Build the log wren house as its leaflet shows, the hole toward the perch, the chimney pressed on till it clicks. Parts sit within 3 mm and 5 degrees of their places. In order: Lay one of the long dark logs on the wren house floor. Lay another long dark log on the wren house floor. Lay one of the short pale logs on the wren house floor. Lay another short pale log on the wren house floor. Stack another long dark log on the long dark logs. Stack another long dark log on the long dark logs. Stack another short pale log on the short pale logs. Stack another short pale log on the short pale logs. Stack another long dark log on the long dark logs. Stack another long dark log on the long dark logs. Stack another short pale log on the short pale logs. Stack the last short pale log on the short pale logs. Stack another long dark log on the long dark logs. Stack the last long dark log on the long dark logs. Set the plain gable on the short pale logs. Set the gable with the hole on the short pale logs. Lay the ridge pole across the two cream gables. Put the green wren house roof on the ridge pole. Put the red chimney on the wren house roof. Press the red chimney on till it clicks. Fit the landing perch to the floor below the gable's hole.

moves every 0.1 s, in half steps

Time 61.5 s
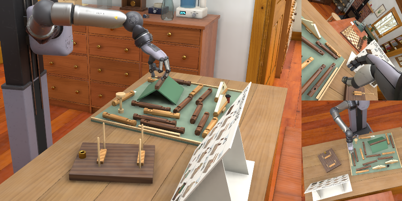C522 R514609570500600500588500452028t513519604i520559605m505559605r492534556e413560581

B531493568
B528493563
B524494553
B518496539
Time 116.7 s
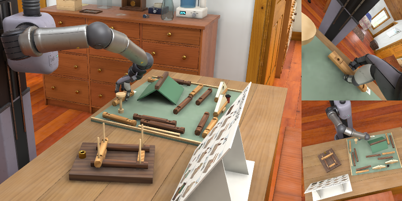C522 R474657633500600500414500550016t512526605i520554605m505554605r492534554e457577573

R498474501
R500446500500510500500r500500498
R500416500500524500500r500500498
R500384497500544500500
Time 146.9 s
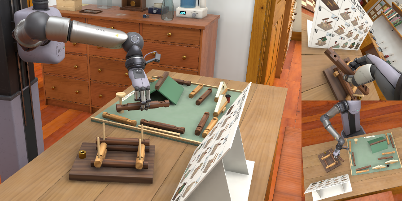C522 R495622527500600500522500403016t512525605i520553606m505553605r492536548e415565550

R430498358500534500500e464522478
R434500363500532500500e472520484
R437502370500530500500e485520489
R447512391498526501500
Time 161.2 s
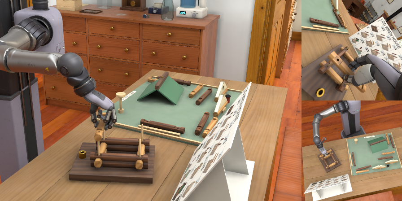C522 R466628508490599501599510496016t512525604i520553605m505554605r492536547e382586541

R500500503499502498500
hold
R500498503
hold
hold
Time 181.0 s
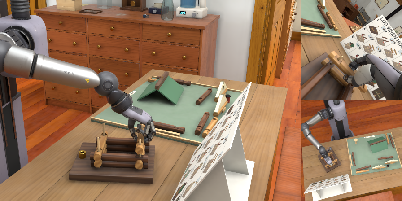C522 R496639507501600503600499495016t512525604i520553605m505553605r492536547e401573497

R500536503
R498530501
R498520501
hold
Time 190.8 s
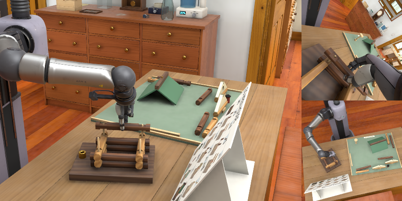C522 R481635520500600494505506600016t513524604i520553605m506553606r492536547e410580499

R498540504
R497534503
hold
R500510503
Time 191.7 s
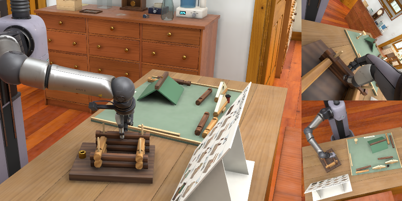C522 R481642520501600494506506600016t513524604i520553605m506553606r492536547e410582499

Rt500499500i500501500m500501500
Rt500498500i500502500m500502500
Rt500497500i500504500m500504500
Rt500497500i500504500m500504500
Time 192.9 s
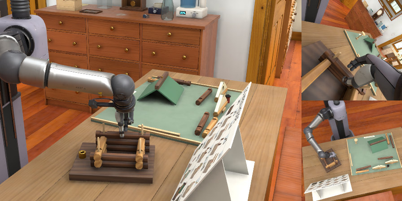C522 R481639520501600494506506600027t512520605i520559605m506559606r492534555e410581499

R514420517500520500500e494480499
R536432538500542500500e498486501
R557456557500562500500e511484507
R574478571502574499500e519486510
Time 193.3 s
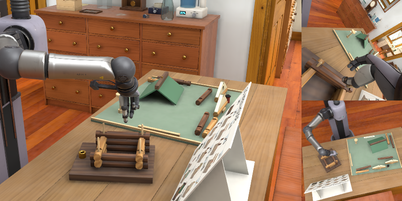C522 R486628525499600494526506597027t512519605i520559605m506559606r492534555e410578499

R579490577503580497500
R580496579503582497500
R578498576503582497500
R573498572502576496500
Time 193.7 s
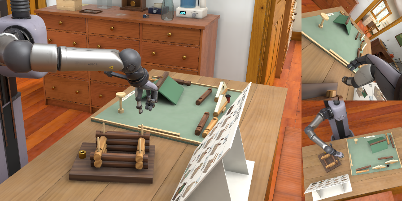C522 R499627537497600496567505574027t512520605i520559605m506559606r492534555e416574503

R562498563502566496500
R540498542502544496500
hold
hold
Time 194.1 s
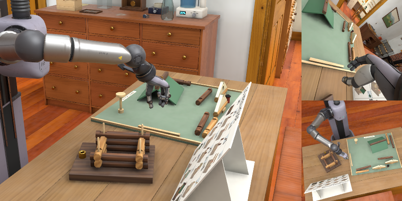C522 R508627546498600497586503552027t512520605i520559605m506559606r492534555e421569507

hold
hold
hold
B501503500
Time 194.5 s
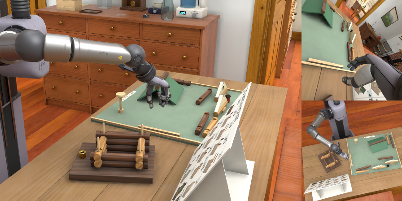C522 R508627546498600498586503551027t512520605i520559605m506559606r492534555e421569507

B502511500
R501500504 B504522500
B506534500
R502498509 B509544500
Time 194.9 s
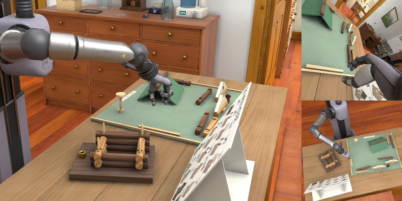C522 R510627553499600498586502551027t512520605i520559605m506559606r492534555e424569516

B511552500
B512558501
B512563501
B512565500
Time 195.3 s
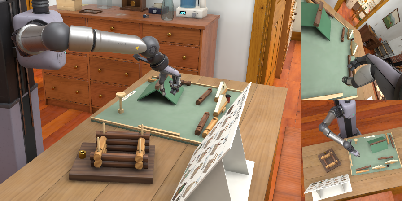C522 R520627577498600498586503551027t512520605i520559605m506559606r492534555e433569539

B512564500
B512561500
B512557500
B510550500
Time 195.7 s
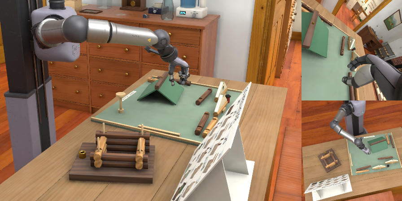C522 R529627603498600498586503551027t512520605i520559605m506559606r492534555e443569564

B508542501
B506532501
B504520500
B502508500
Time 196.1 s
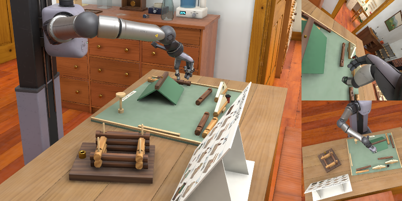C522 R535627617498600497586503551027t512520605i520559605m506559606r492534555e448569578

hold
hold
hold
hold
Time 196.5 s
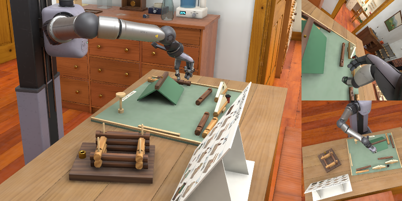C522 R535627616498600498586503551027t512520605i520559605m506559606r492534555e448569578

hold
hold
hold
R519498520500518500500
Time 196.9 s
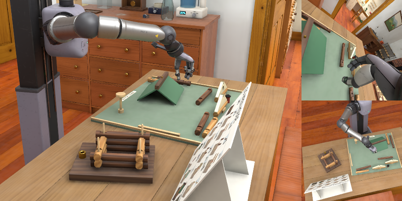C522 R535627617498600498586503551027t512520605i520559605m506559606r492534555e448569578

R541498541500536500500
R566498568502556499500
R582498580500570497500e579456596
R587504587500578497500
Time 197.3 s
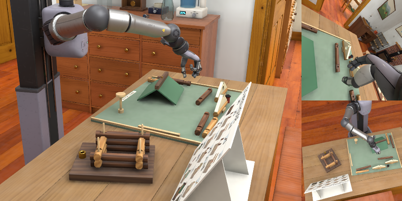C522 R544627625498600499596503526027t512520605i520559605m506559606r492534555e457563588

R588512585500580497500
R582534580501580494500
R570556569501578494500
R549574550499568496500
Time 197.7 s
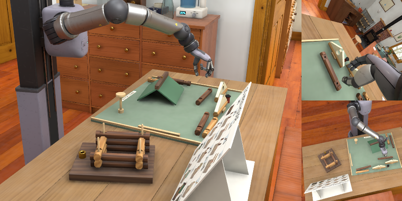C522 R558632639498600500598501481027t512520605i520559605m506559606r492534555e471563611

R528580531500556497500e542560582
R511570514500536497500
R501554504
R497532500
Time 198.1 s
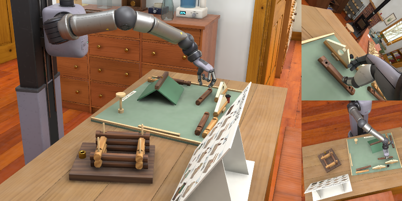C522 R562644642500600500590500457027t512520605i520559605m506559606r492534555e477571622

hold
hold
hold
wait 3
R497496500
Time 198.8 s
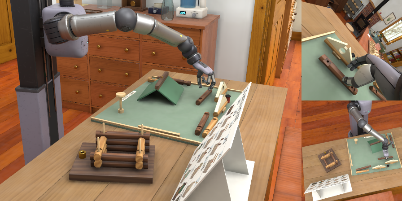C522 R562646642500600500590500456027t512520605i520559605m506559606r492534555e477572622

hold
hold
hold
hold
R498512501
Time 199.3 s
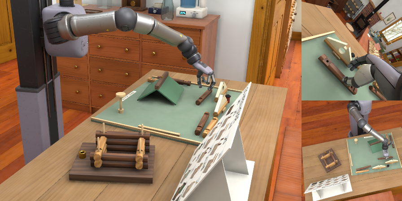C522 R561646642500600500590500456027t512520605i520559605m506559606r492534555e477572622

R498528504
R498544504
R500548503
R498546501
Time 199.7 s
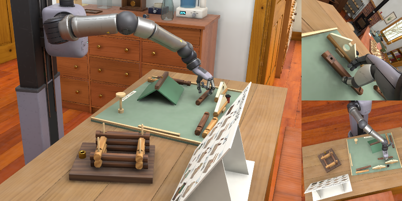C522 R561653642500600500590500456027t512520605i520559605m506559606r492534555e478576623

R498536501
R498524501
hold
hold
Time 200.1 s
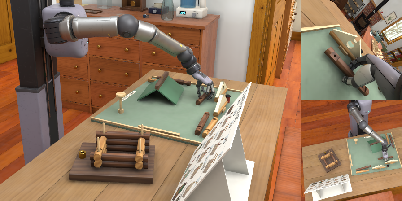C522 R561657642500600500590500456027t512520605i520559605m506559606r492534555e478579624

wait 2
Rt500506500i500495500m500494500
hold
Rt500505500i500495500m500494499
Rt500505500i500495500m500493499
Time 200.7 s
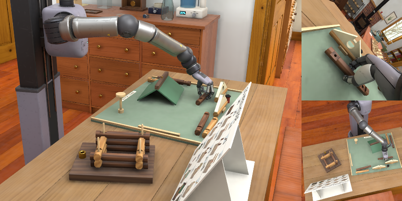C522 R562657642500600500590500456018t512524605i520555605m506554606r492534555e479579624

Rt500500499m500499500
Rt501505498i500498499m499498499
Rt501511497i499497499m499496498r500500498
Rt501514496i499496498m499494497
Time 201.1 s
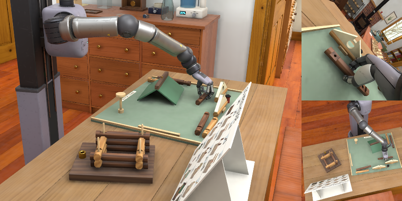C522 R562657642500600500590500456017t512524604i520553605m505553606r492534554e479579624

R498490501r500500497
R498476501t501512497i499494498
R498448501499502498500r500500498
R497418503499508498500r500500498e491456489
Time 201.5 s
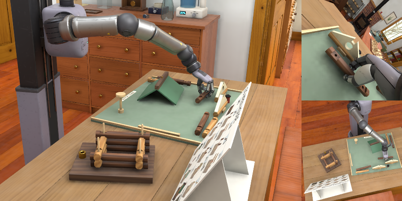C522 R562654642500600500590500456016t513525604i520553605m505553605r492534551e478577624

R496386498500514500500
R492362494500522500500r500500498
R480358472500526500500
R460372439500528500500e462418454
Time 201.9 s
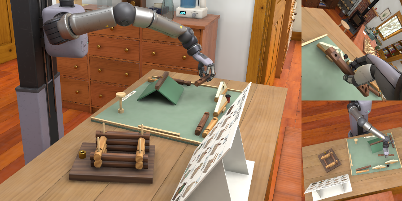C522 R561634641501600500585499447016t513525604i520553605m505553605r492534549e475565622

R442406405498528501500r500501498
R430444377500528500500
R421476363500528500500
R418492360500530500500e434466407
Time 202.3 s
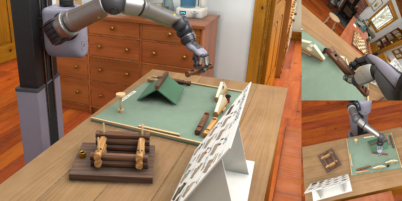C522 R550622622501600500575499434016t513525604i520553605m505553605r492535547e466553609

R416496360500530503500t500512497r499501500e432478411
R416498360500530503500e430486415
R417498358500528500500e425490422
R417498361500528500500e423496426
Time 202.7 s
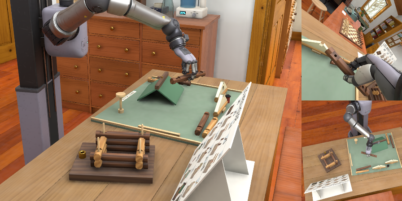C522 R537621597500600500562500422016t512525605i520553605m505553605r491536547e454550594

R418498360500528500500e423502431
R418498360498530501500e424508436
R417498358498530501500
R417498361498528501500
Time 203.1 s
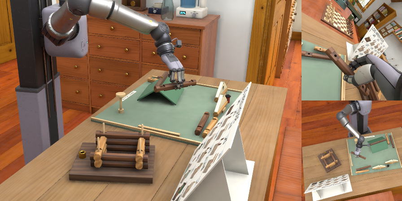C522 R523621573501600500548500412016t512525605i520553605m505553605r491536547e441551582

R417498361500528500500
R418498360500528500500e429528455
R417498358500530500500e433532459
R417498358498530501500e440536464
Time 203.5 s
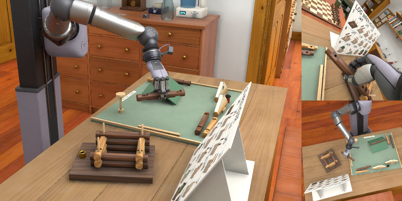C522 R509621549501600500533500405016t512525605i520553605m505553605r491536547e428555574

R418496360498528501500e447536471
R418496360498528501500e457534476
R418498360498528501500e468534480
R418498360500530500500e482532484
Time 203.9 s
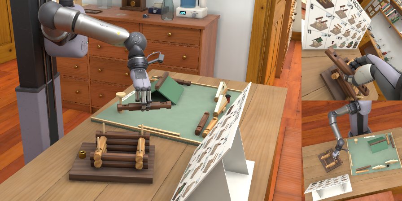C522 R496621524500600500517500401016t512525605i520553605m505553605r491536547e420561570

R421500363499528498500e494530487
R426502372497526500500e508528491
R438512393497522500500e518528493
R454524422498518501500
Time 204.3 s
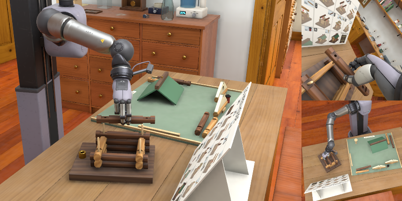C522 R483622502501600500501500400016t512525605i520553605m505553605r491536547e420566568

R471532452498512501500
R485534476
R495526494
hold
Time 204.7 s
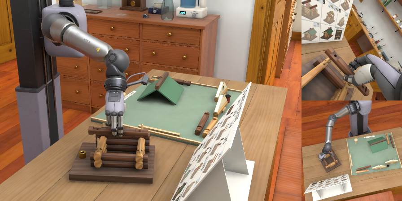C522 R480628495500600500496500400016t512525605i520553605m505553605r491536547e423569568

R500504503
hold
hold
R500498503
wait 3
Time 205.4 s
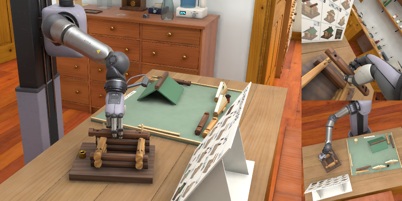C522 R480628495500600500496500400016t512525605i520553605m505553605r491536547e424569568

R501498504
hold
hold
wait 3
R500500503500500497500
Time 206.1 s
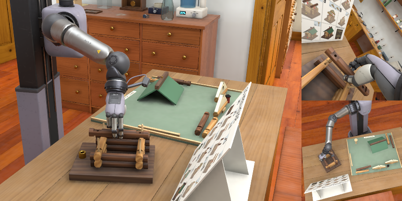C522 R480629495500600500496500400016t512525605i520553605m505553605r491536547e424569568

R501504502
R500508500
R498508501
R500508503
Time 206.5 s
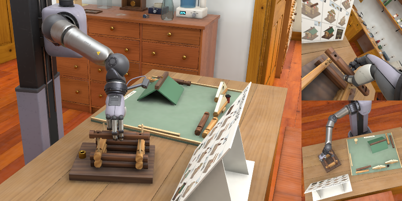C522 R480630495501600500496500400016t512525605i520553605m505553605r491536547e424570567

R500510503
R500510503
R500508503
hold
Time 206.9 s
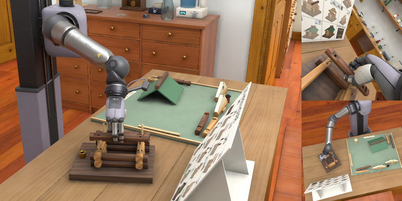C522 R480632495501600500496500400016t512525605i520553605m505553605r491536547e424570567

hold
hold
hold
R498512501
R497526503
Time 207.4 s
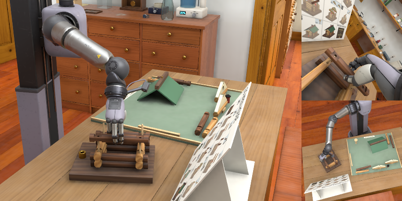C522 R480633495501600500496500400016t512525605i520553605m505553605r491536547e424570567

R497538503
R498540504500498500500
R498538504
R498532504
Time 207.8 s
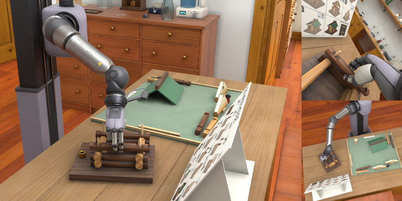C522 R480640495501600500497500400016t512525605i520553605m505553605r491536547e425572567

R498520501
R498510501
hold
Rt500512496m501495498r500501499
hold
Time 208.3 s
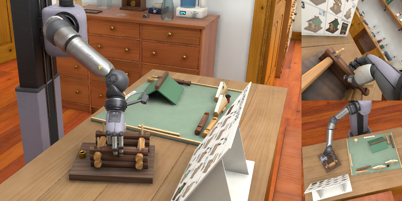C522 R480642495501600500497500400016t512525604i520553605m506553605r491536547e426573567

hold
Rt500506498i500497499m500497499
Rt500500501i500499500m499500500r500499501
Rt500498500i500501500m499501500
Rt500498500i500503500m499503500
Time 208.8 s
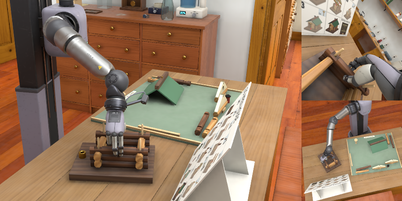C522 R480642495501600500497500400018t512523605i520554605m505554606r491536547e426573567

Rt500497500i500504500m500504500
Rt500496500i500505500m500504500r500500502
Ri500503500r500499504
Ri500501500r501498505
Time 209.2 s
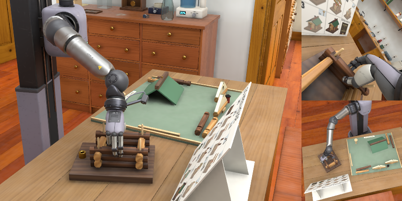C522 R480642495501600500497500400027t512520605i520559605m505559606r491535549e426573567

Rt501500500r501499505
Rr500499504
R500486503
R500466503
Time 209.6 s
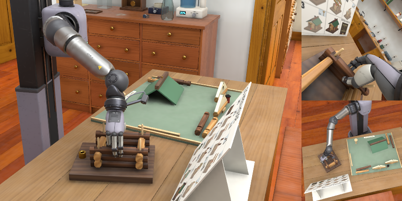C522 R480642495501600500497500400027t513519605i520559605m505559606r491534555e426573567

R506438511503496500500
R518414522503490500500e480474501
R544414547506476501500e484472503
R576440577508460501500e498474507
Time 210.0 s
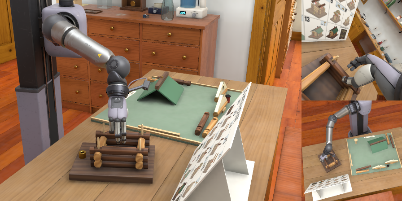C522 R483630498501600502502502400027t513520605i520559605m505559606r491533555e423569567

R598468598510448502500e518478509
R608488606511446504500e533486512
R598496598511450504500
R584498584510458502500
